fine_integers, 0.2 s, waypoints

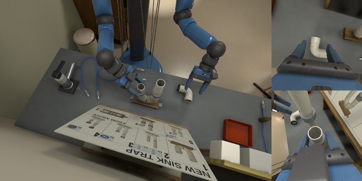R 600 -39 148, 41 65 -64, 85 -53 0, 60. L 592 254 87, 53 -25 -81, -34 -94 6, 69. Base. Camera 850 -79 767, -37 3 -93, 6 100 0
60011,-3942,14775,-22061,-12269,-10397,5960,59245,25358,8700,28057,-4693,8782,6918,0,0,0

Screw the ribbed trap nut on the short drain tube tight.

59943,-3914,14839,-19137,-15265,-9029,5960,59264,25371,8677,28058,-4693,8776,6918,-1,-2,-2
